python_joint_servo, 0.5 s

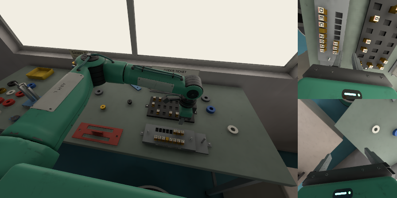R joints 99 91 -83 110 -85 106 -124, 428 -549 231, 0 -1 -100, 58 81 -1, 110. L joints 90 7 -97 98 89 -83 0, 489 -89 77, 0 0 -100, 100 -1 0, 30. Torso joints 625. Base. Camera 134 11 567, 69 12 -72, 17 -99 0
right.servo_j([1.733, 1.581, -1.443, 1.922, -1.476, 1.848, -2.165])
right.gripper.move(0.110)
left.servo_j([1.571, 0.125, -1.694, 1.704, 1.554, -1.450, -0.003])
left.gripper.move(0.030)
torso.move(0.625)
base.move(0.000, 0.000, 0.000)

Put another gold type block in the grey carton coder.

right.servo_j([1.727, 1.585, -1.448, 1.928, -1.480, 1.837, -2.164])
left.servo_j([1.538, -0.038, -1.675, 1.271, 1.566, -1.462, -0.272])
torso.move(0.630)
